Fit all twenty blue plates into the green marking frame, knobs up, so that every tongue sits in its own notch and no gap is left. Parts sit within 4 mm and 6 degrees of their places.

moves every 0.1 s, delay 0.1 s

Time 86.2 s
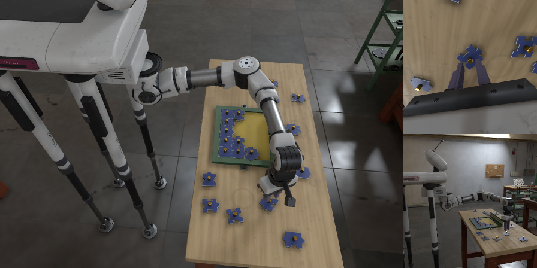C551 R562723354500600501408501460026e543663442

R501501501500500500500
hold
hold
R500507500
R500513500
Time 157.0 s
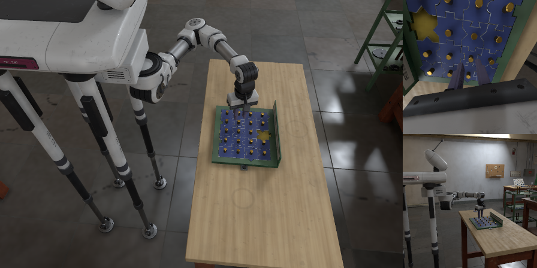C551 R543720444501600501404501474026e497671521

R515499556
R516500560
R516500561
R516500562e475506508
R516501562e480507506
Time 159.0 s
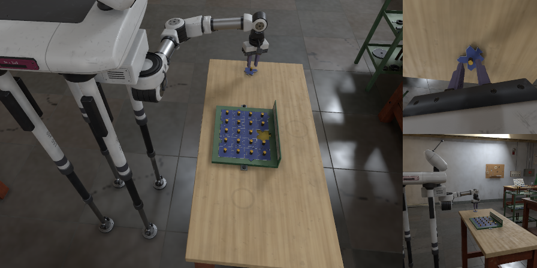C551 R564724531500600501404500473026e475676530

R500514500
R500511500500500500474
hold
hold
R500500500
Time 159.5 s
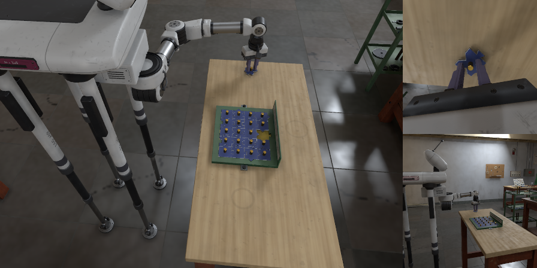C551 R564729531500600501404500473025e475679530

hold
hold
R500499500
R500494499
R500485496500498500500
R500474484500490500500
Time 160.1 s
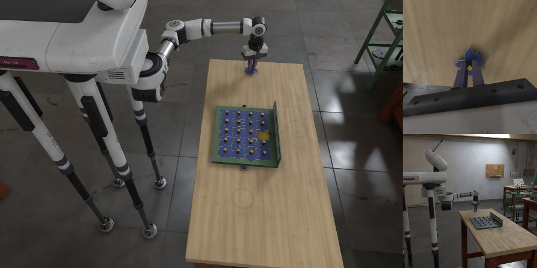C551 R564729531500600501404500473011e475678530

R500469469500481500500
R500477452500472500500e506492498
R500489441500465500500
R500497437500462500500
R500499436499461500500
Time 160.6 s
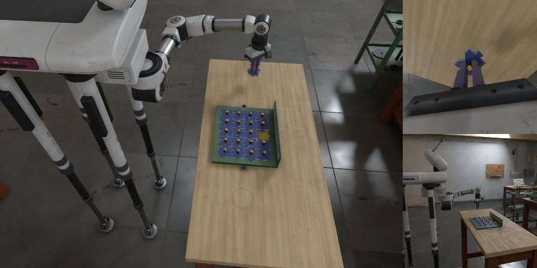C551 R565717508500600501427501432011e479673529

R500500436499461500500
R500500436500461500500
R500500436500461500500e530495487
R500499436499461500500
R500499436499460500500
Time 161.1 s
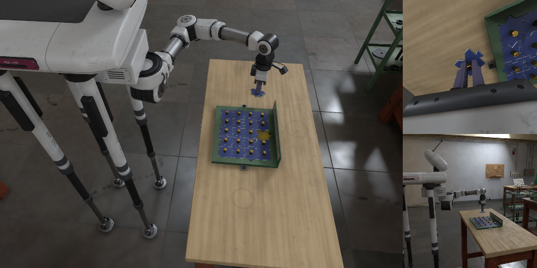C551 R565717476500600501484501401011e490670524

R500500436500460500500
R500500436500461500500
R500499437500462499500e537492471
R500500443499465499500
R500502453499471500500
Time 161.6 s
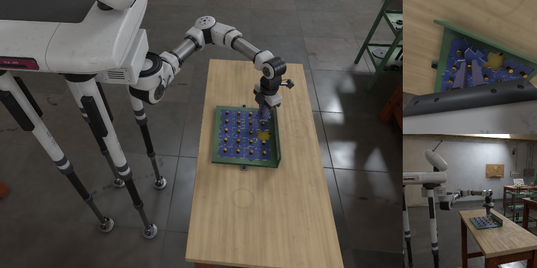C551 R566717441501600501554501416011e510665511

R500509471500481500500
R500517487500491500500
R500517497
R500511500
R500505501
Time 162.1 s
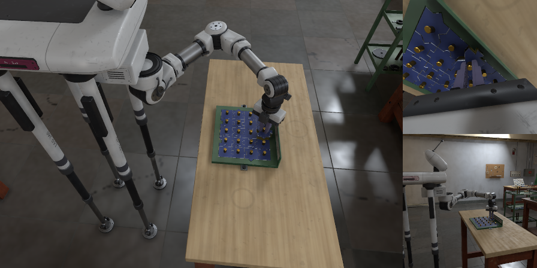C551 R566723427500600500577500436011e519665504

hold
hold
hold
R500501500500501500500
R500503499500502500500
R500505499
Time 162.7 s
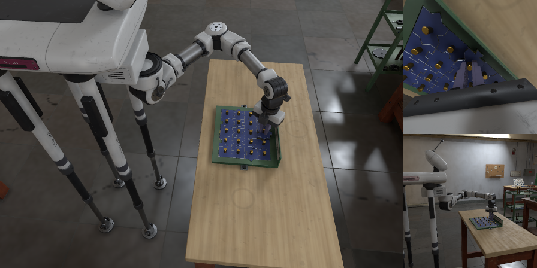C551 R566725427500600500577500436011e519666504

R500506500
R500506500
R500507500
hold
hold
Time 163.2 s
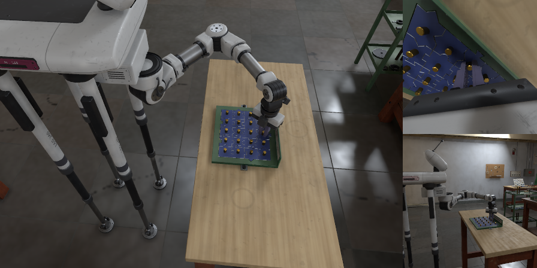C551 R566728427500600500576500435011e519668504

R500499500
hold
hold
hold
R500500500500500500515
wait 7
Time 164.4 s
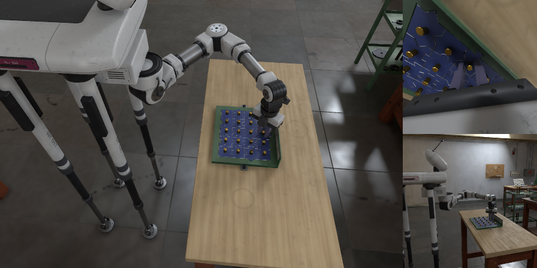C551 R566728427500600500576500435026e519667504

R500498500
R500494500
R499486498501500499500
R495475494502500498500
R489465486505500495540
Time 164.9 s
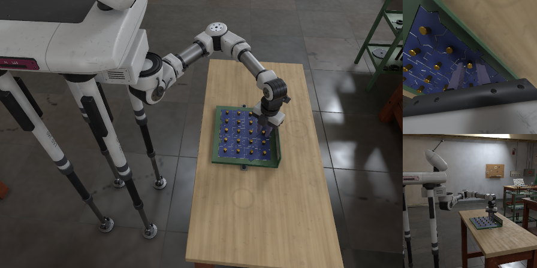C551 R566725427501600501576500435026e519666503

R481461475509500492540
R475461467512500490540
R475461468512500490540
R480461475510500492540
R488461486505500495540e500475479
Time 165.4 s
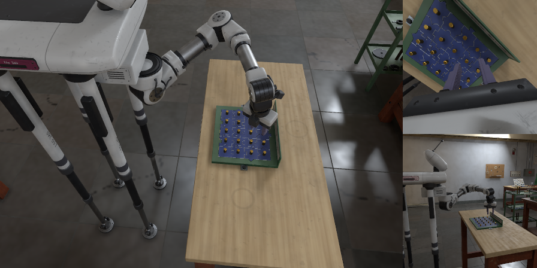C551 R556704413516597517576499435046e523646490

R496462494502500498540
R500466499501500500540
R500474500500500500528
R500487500
hold
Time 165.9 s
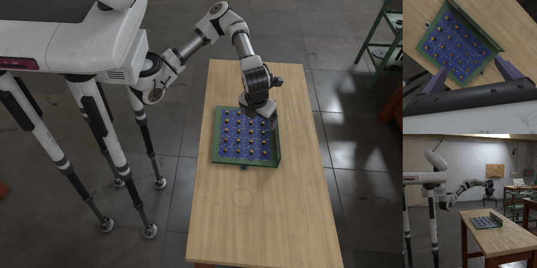C551 R552685409520595522576499435110e521635484

R500500500
hold
hold
hold
hold
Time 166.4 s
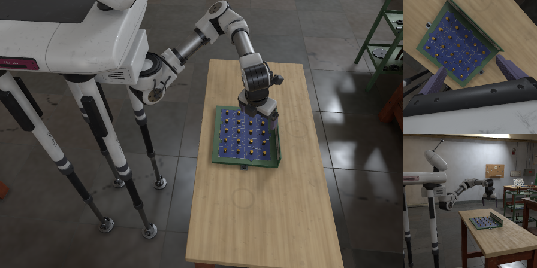C551 R552684409520595522576499435110e521635484

hold
hold
hold
hold
hold
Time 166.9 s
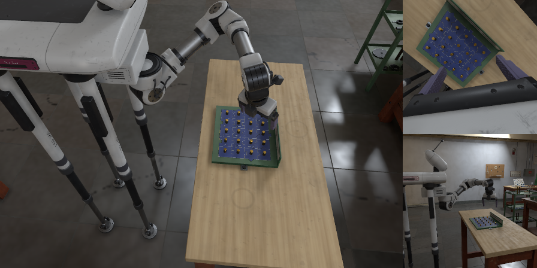C551 R552684409520595522576499435110e521635484

done
